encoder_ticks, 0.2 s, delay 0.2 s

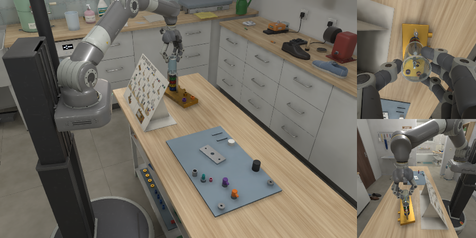R joints -55 56 -5 55 -19 80 0, 509 579 247, 3 1 -100, 89 46 3, 49, tips 0 -38 175, 30 16 177, 0 35 177, -30 18 178. Torso joints 880. Base. Camera 268 -1061 936, 14 81 -57, 99 -17 0
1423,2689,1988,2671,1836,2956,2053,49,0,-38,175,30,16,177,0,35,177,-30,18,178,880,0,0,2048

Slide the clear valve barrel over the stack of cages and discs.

1426,2693,1990,2679,1842,2938,2057,35,0,-19,171,30,7,174,0,26,175,-30,6,174,880,0,0,2048
